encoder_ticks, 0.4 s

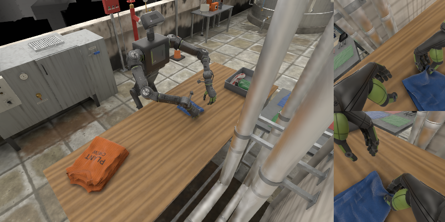R joints 53 19 -56 60 70 -63 17, 564 -54 32, -41 32 -85, 89 36 -29, 3, tips 18 41 122, 21 61 126, 3 59 125, -12 54 122, -28 55 109. L joints 72 27 -82 76 62 -58 45, 593 79 96, -18 -13 -98, -97 20 15, 42, tips 15 -18 124, 21 -75 125, 4 -75 125, -13 -76 122, -28 -78 109. Torso joints 462. Base. Camera 1228 -970 1113, -54 49 -68, 70 71 -4
2655,2259,1414,2727,2842,1328,2238,3,18,41,122,21,61,126,3,59,125,-12,54,122,-28,55,109,2864,2354,1110,2912,2749,1389,2558,42,15,-18,124,21,-75,125,4,-75,125,-13,-76,122,-28,-78,109,462,0,0,2048

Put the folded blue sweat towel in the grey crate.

2642,2264,1442,2713,2890,1341,2157,0,19,65,111,20,42,119,4,51,121,-12,53,122,-28,54,109,2846,2294,1091,2872,2698,1368,2629,46,15,-17,124,21,-77,125,4,-77,125,-13,-77,122,-28,-79,109,462,0,0,2048
